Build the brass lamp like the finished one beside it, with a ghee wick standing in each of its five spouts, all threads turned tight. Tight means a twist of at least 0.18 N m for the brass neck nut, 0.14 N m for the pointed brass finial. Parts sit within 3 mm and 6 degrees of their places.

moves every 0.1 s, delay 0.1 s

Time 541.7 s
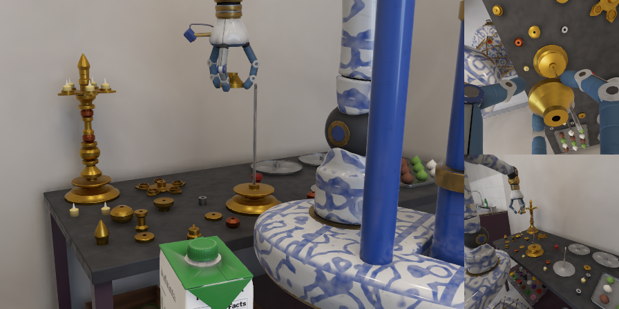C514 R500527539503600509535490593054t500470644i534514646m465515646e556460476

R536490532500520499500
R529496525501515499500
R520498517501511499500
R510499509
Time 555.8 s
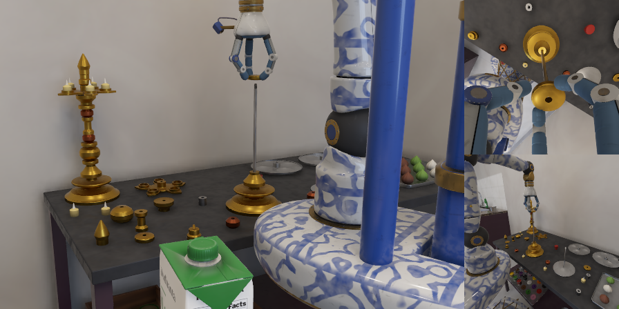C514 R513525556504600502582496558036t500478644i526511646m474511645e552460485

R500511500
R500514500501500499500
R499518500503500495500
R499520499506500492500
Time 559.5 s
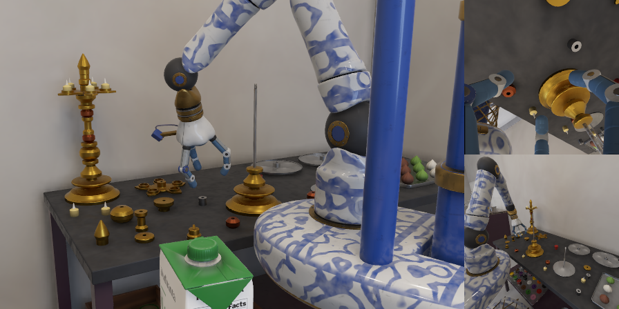C514 R479582536517596524554471579075t500454647i540523646m461523646e530468502

R434511485494482504500
R434511486494482504500
R437511488494483503500
R443510489495484503500e469531514
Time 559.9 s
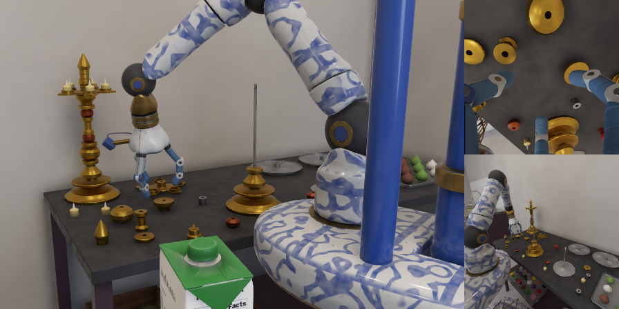C514 R451587529508598518532480593075t500454647i540523646m461523646e515478509

R456508491496488502500e477526511
R470505495497492502500
R485503498
hold
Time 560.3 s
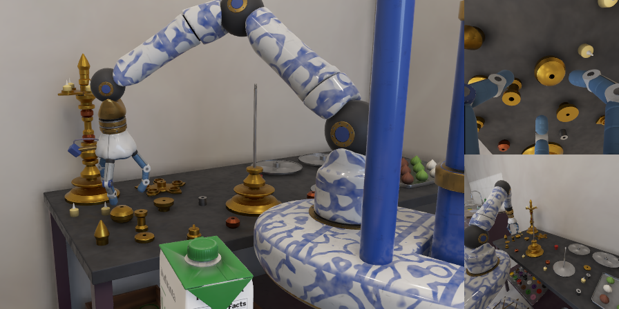C514 R434590526503599514517486597075t500454647i540523646m461523646e504490514

R500500500
hold
R500501501500499500500
R499506501
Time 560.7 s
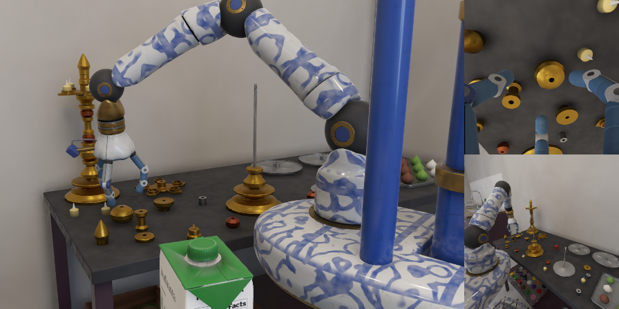C514 R433590526503599514517486598075t500454647i540523646m461523646e504490514

R498512501
R497516502
R497518502
R498520502
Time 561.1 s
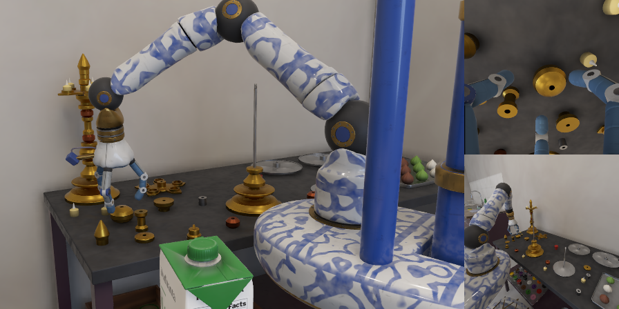C514 R432596526503599514517486598075t500454647i540523646m461523646e502493515

R499522501
R499519500
R500515500t500503500i498499500m502498500
R500508500t500509500i493496500m507496500
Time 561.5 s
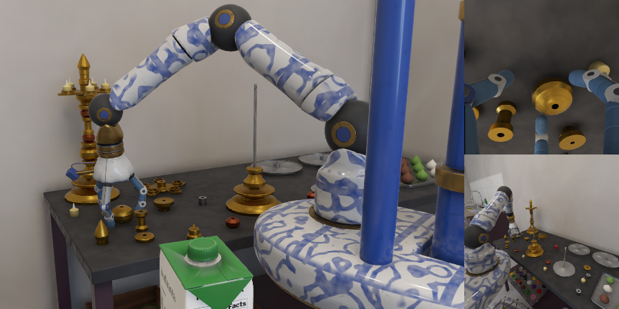C514 R432604527503599514516486598075t500454647i540523646m461523646e498497515

R500504500t500512500i490494500m510494500
Rt500508500i493496500m507496500
Rt500501499i497499499m503498499
Rt500503498i492497498m508496498
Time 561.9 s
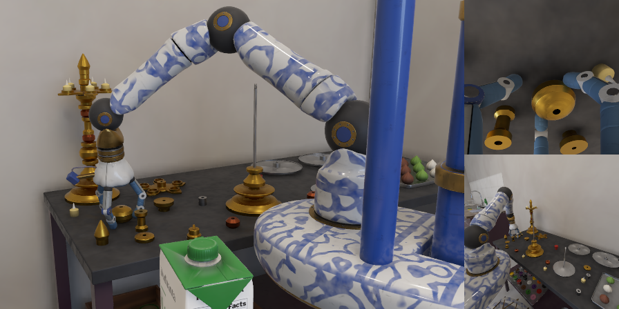C514 R432606527503599514516486598059t500465647i534519647m466519647e497498515

Rt500507497i487494496m513493496
hold
Rm512495497
Rt500501500i488496497
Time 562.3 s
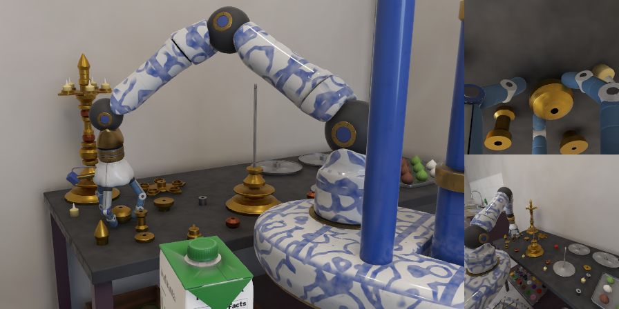C514 R432606527503599514516486598051t500471644i533516646m467514645e497498515

hold
hold
hold
R500491500
R501480500
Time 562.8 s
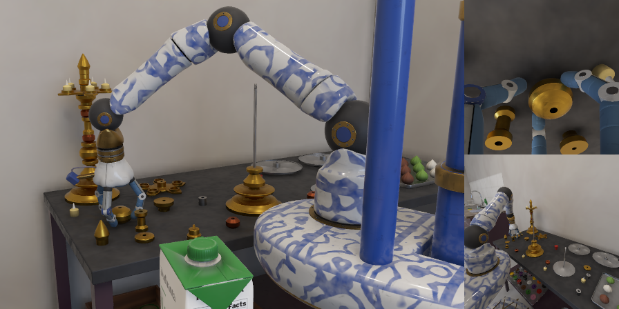C514 R432606527503599514516486598051t500471644i534515646m468514645e497498515

R503468501500501500500e513485500
R507461502500502500500
R517459506500503500500
R526459508501505500500
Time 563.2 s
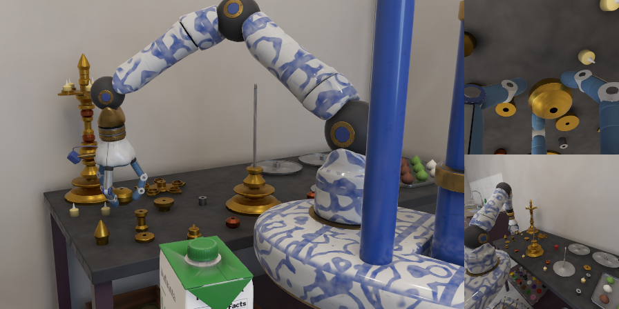C514 R434592527502599514518486597051t500471644i534515646m468513645e502492515

R531458510500506500500
R533458511500507499500
R534459511500507499500
R534459511500507499500e534477490
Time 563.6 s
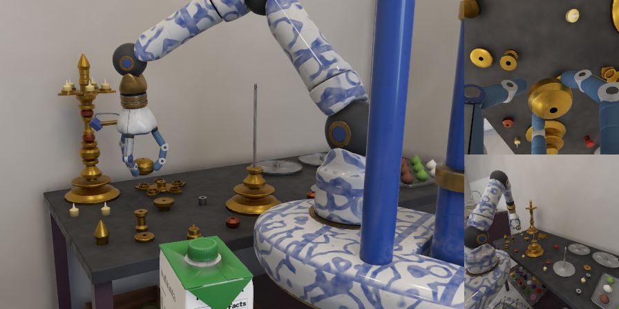C514 R447575532503599514527486595051t500471644i533515646m468513645e516479512

R533458511500507499500
R533458512500507499500
R533458511500506499500
R533458511500506499500
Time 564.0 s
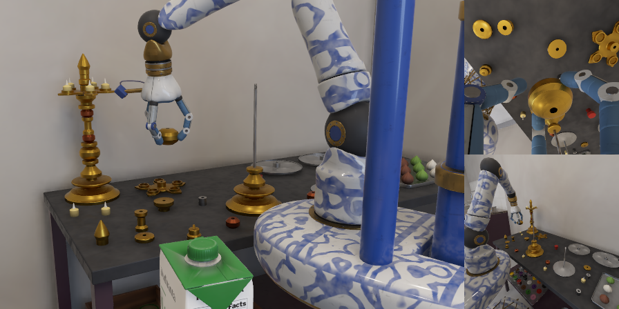C514 R462557536505599514537486592051t500471644i533515646m467513645e531469505

R533459511500507499500
R534459511500507499500
R534458512500507499500
R533458512500507499500
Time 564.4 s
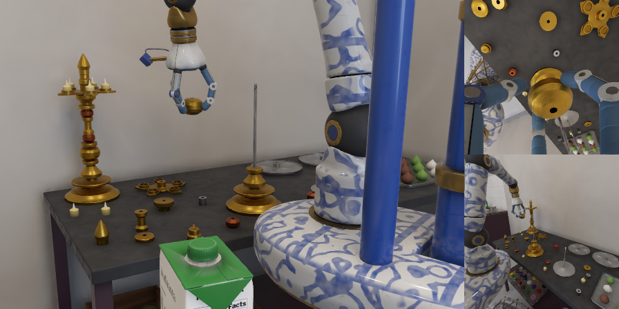C514 R476539540506599513545486588051t500471644i533515646m467513645e542463495

R533459512501507499500
R535461512501507499500
R540467513500507499500
R544476516500507499500
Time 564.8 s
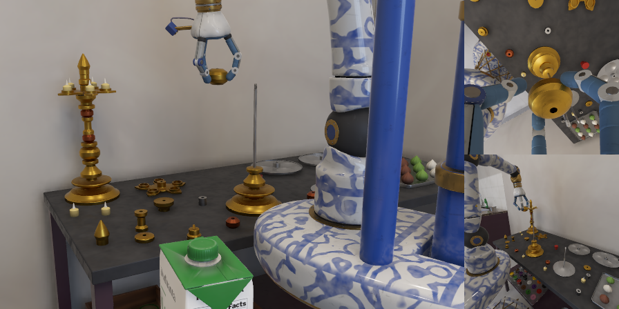C514 R491523545507599513554485583051t500471644i533515646m467513645e548461485

R545486517500507499500
R544495515500506498500
R535499511500505499500
R524499508501503499500
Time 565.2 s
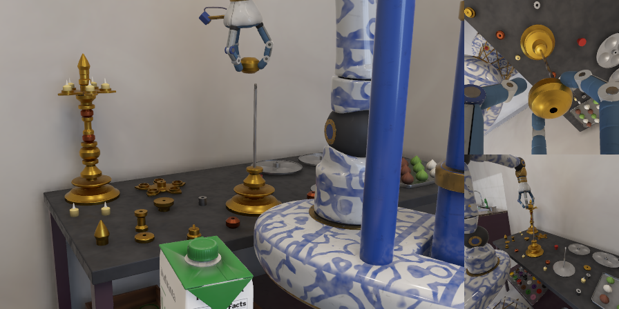C514 R511518551509599512562485577051t500471644i533515646m467513645e552460479

R512499504501502499500
hold
hold
hold
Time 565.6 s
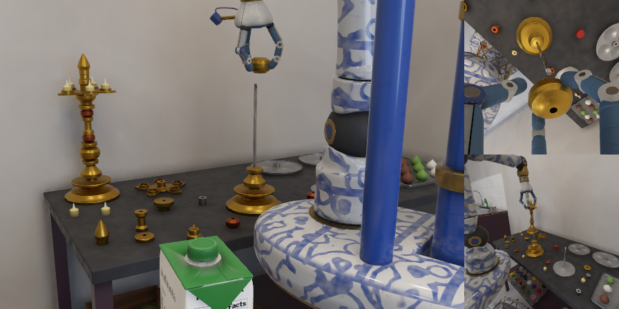C514 R515518553510599512563484576051t500471644i533515646m467513645e553460477

R500499500
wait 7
R496505504499500499500
R493510508498500498500
R493511507499500498500
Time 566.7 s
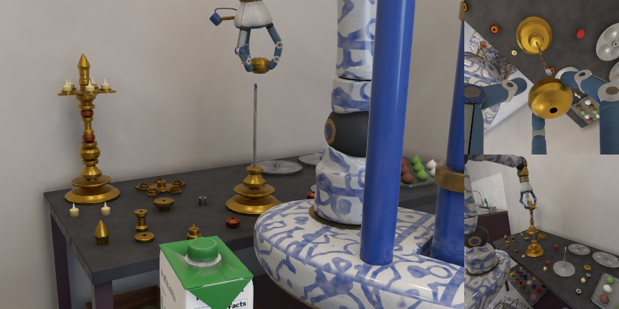C514 R514520554511599511563484576051t500471644i533515646m467513645e552460481

R497509503
R499508500500500499500
R500509500
R500511500
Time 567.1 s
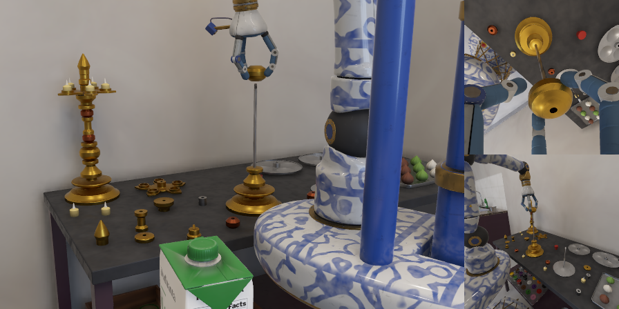C514 R513524555513599510563484576051t500471644i533515646m467513645e552460482

R500513499
R500518500501499500500
R499522500503499499500
R499524499506500497500
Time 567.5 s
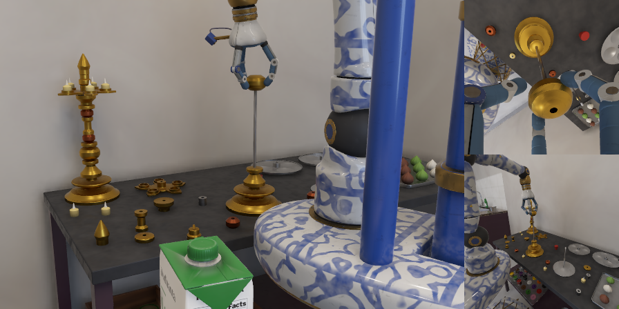C514 R513532555513598511562483576051t500471644i533515646m467513645e552460483

R500525499508500496500
R500525499508500495500
R499525499508500495500
R499527499508500496500
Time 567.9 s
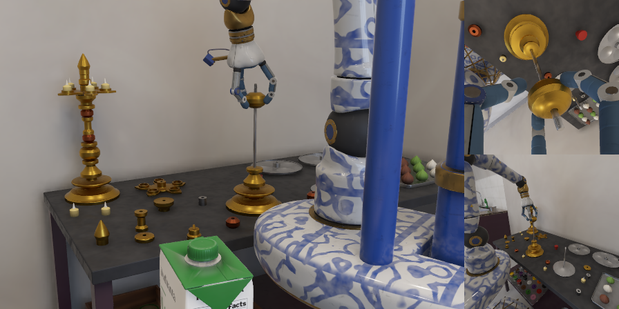C514 R513541555519596520561472574051t500471644i533514646m467513645e551460482

R500529499507500496500
R500535499
R500541500
R500544500
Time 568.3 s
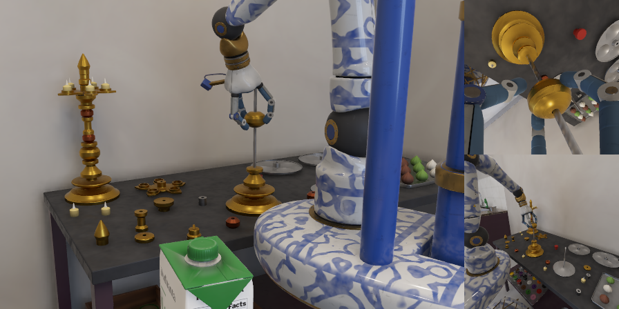C514 R513555555524593528560463571050t500471644i533514646m467513645e549461486

R500543500e492506527
R500535500
R500526500
R500518499
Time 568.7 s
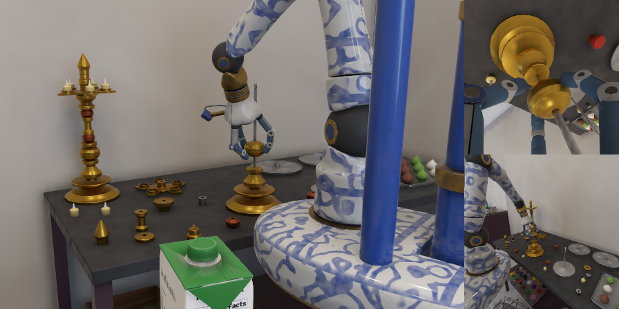C514 R513573555524593528560463571050t500471644i533514646m467513645e546463497

R500512500i489498497m510498497
R500505500t500496501i493500499m506500499
R500501500t500488502i501505500m498505500
Rt500484502i507508501m493508501
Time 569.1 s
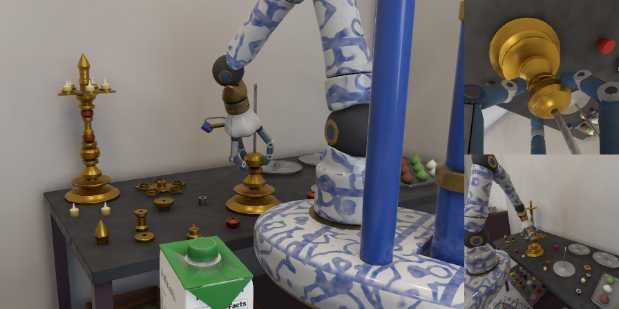C514 R513580555524593528559463571051t500471644i533514646m467512645e544465501

Ri507508501m492509501
Ri506507501m495508501
Ri502503500m499504500
Rt500499500
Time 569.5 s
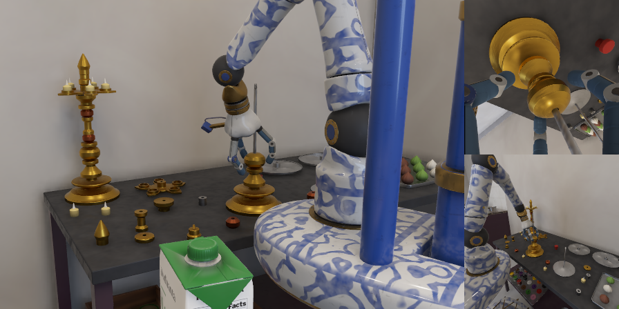C514 R513579555524593528559463571074t500455646i539522647m460521647e544465501

hold
hold
R499492498
R496486495
R489486485
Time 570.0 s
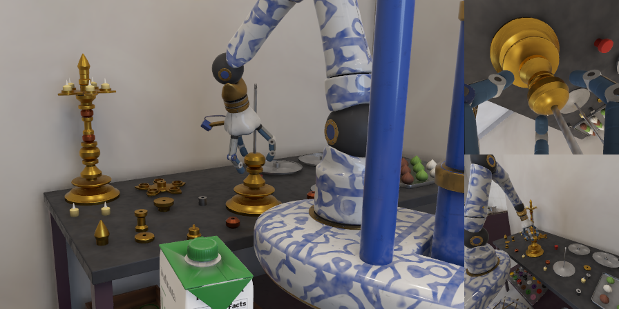C514 R512576554524593528559463571075t500454646i540523647m460523646e544464499

R479491475500498500500t500502500i498498500m502499500
R469498466498491501500t500505500i496497500m504498500
R463505461495482503500
R458512458493473504500t500505500i496498500m504498500
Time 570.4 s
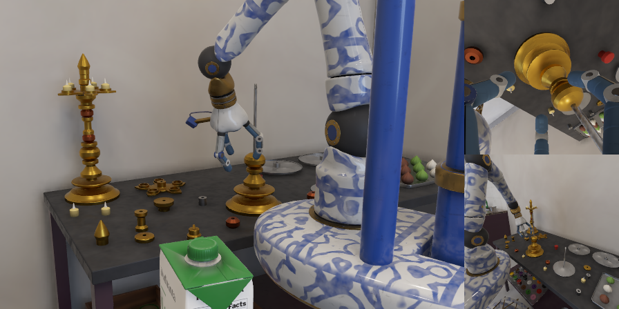C514 R501575543520594529553465577070t500457646i537521647m463522646e543463495

R455516458491467504500t500504500i496498500m504497500
R453518458489464503500t500502500e487507518
R453518458488463502500t500506499i491495498m508495498
R452518458488464501500t500501500i498499500m501499500
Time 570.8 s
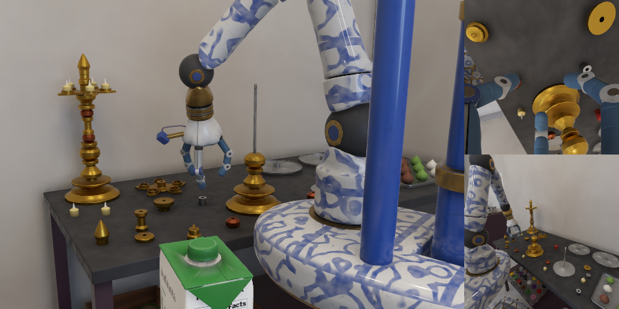C514 R481582525504597522511478597061t500462646i533519647m467519646e539465498

R452517458488464500500i501500500
R454517461489465499500
R459515465490469498500e466530531
R468512473493476498500
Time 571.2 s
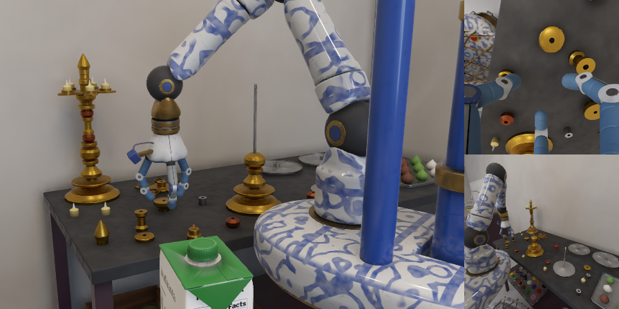C514 R461589507498600506460494591058t500463646i532518646m468518646e526473510

R479508482495484499500
R490504491497492500500
R497501497499497500500
hold
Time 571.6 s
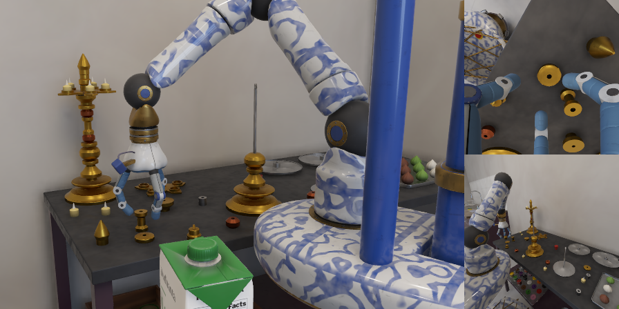C514 R453592501500600500442500582058t500463646i533518646m468518646e517481517

hold
R499509500
R499519499
R499527499
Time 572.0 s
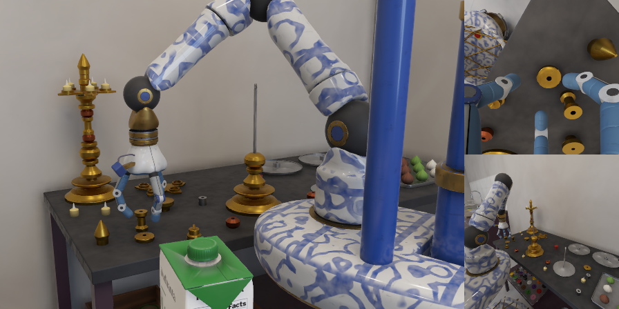C514 R453595500500600500442500581058t500463646i533518646m468518646e516482517

R500530498
R500526499
R500518500t500502500i498499500m502499500e491510504
R500510500t500508500i493496500m507496500e496506504
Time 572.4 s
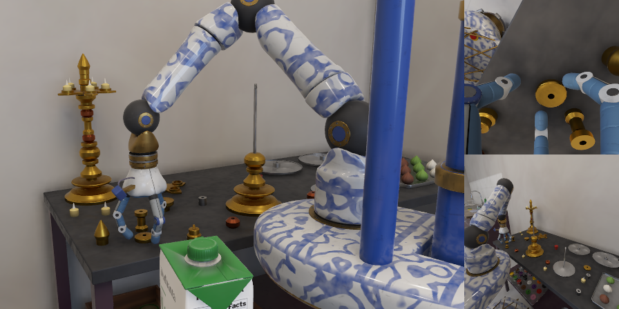C514 R453606500500600500442500581058t500463646i533518646m468518646e510488518

R500505500t500511500i490495500m510495500
Rt500502500i497499500m503499500
Rt500501499i495498498m506497498
Rt500503498i491495496m510495496
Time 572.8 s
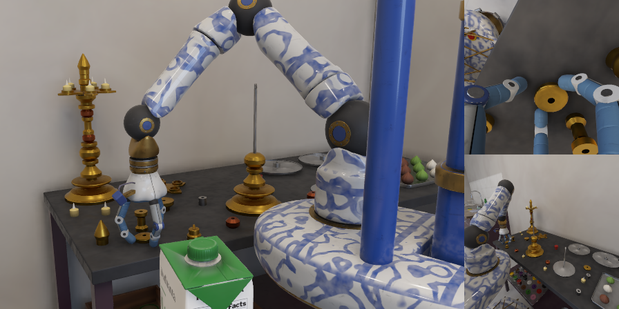C514 R453608500500600500442500581047t500470646i528516647m472516647e509489519

R500501500
R500501500i491496497
hold
R500501499
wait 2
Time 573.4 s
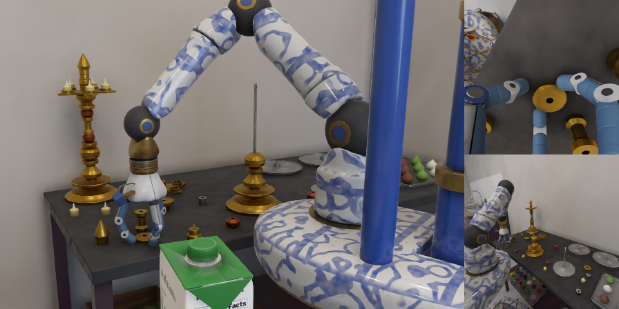C514 R453608500500600500442500582042t500474644i527513645m473513645e508489519

hold
R501492499
R501482500
R502471502
R504463506
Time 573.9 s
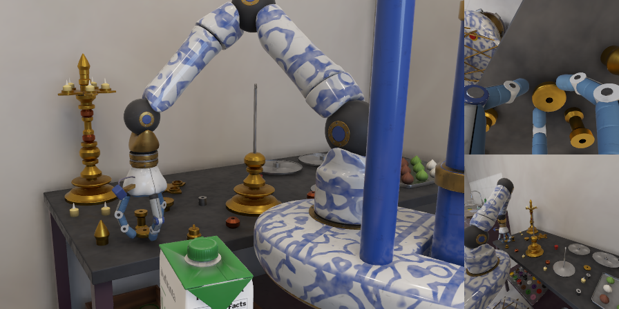C514 R453603500500600500442500582041t500474644i528513645m473512645e510487518

R511461514500498500500
R518462523500497500500e536480502
R521463528500497500500e538482502
R522463529500497500500e538482498
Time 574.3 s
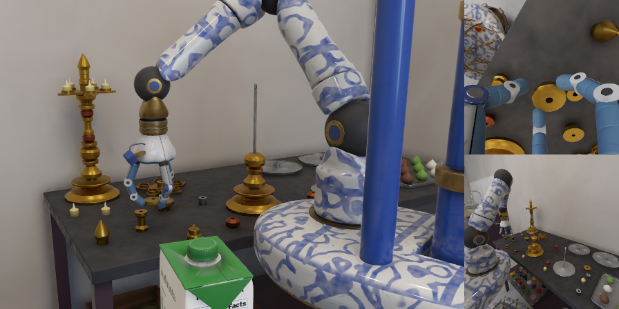C514 R459587507499600500440499580041t500474644i528513645m473512645e523479517

R523463529500497499500e537483494
R523463529500497499500e534485490
R522463529500497499500e532486488
R522462530500496500500e529487486
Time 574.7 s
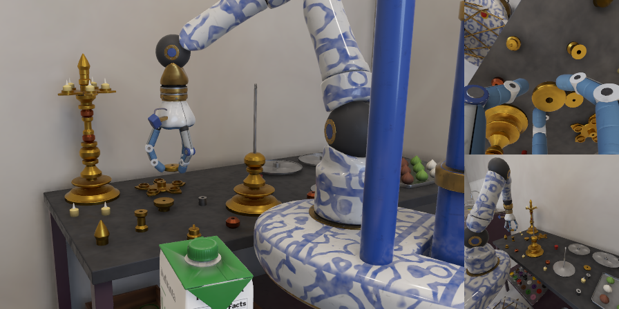C514 R468571520499600500436499577041t500474644i528513645m473512645e539471515

R522462530501496500500e526489485
R523463529501497499500
R523463529500497499500
R522463529500497500500
